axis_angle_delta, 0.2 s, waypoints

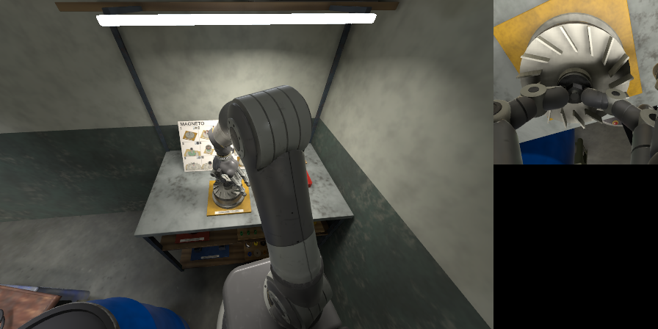R 538 100 114, 1 0 -100, -55 -84 0, 13, tips 0 -20 158, 30 98 175, 0 16 160, -30 97 176. Camera 18 136 752, 69 -18 -70, -25 -97 0

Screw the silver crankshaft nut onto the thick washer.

position: 0.0 0.0 -0.3; rotation: -0.37 0.55 -0.75 0.3; gripper: 0.0; thumb: 0.0 1.4 -0.7; index: 0.0 -0.2 0.0; middle: 0.0 -2.1 -1.3; ring: 0.0 -0.1 0.0
